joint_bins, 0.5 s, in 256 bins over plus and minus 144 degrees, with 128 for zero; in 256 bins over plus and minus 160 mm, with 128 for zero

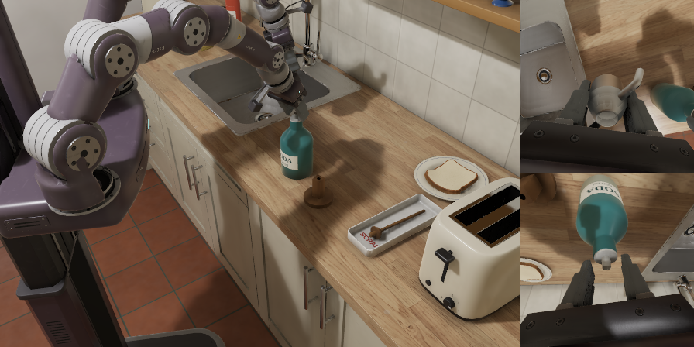R joints -42 43 39 49 0 22 0, 511 211 197, 34 30 -89, -66 75 0, 40. L joints 23 29 25 84 -1 21 156, 530 388 254, 31 14 -94, -1 -99 -15, 47. Torso joints 929. Base. Camera 342 -906 907, 4 78 -63, 99 -11 -6

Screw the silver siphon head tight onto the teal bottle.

134 121 132 132 152 131 121 198 128 128 128 128 128 128 128 101 128 128 128 128
